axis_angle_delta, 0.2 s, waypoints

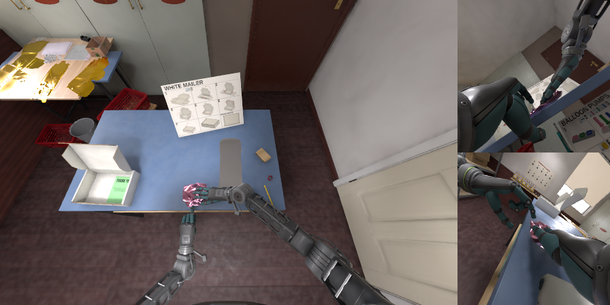R 360 80 749, 2 19 -98, 14 97 19, 30, tips 56 104 75, 26 143 96, 4 155 100, -17 145 97. L 287 174 783, 87 1 -50, -50 1 -87, 39, tips 15 -10 124, 15 -85 125, 6 -43 75, -10 -40 66. Base. Head 0 64. Camera 222 0 1593, 44 0 -90, 0 -100 0

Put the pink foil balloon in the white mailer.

right position: -2.7 -0.1 -0.3; rotation: -0.74 0.12 -0.66 1.5; gripper: 2.8; thumb: 0.0 0.0 0.0; index: 0.1 -0.1 0.2; middle: 0.1 -0.5 0.6; ring: 0.0 -0.1 0.1
left position: -0.1 0.0 0.0; rotation: 0.11 0.97 0.20 0.6; thumb: 0.0 0.0 0.0; index: 0.0 0.0 0.0; middle: 0.0 0.0 0.0; ring: 0.0 -0.1 -0.1
base: 0.0 0.0 0.0
head: -0.2 0.1
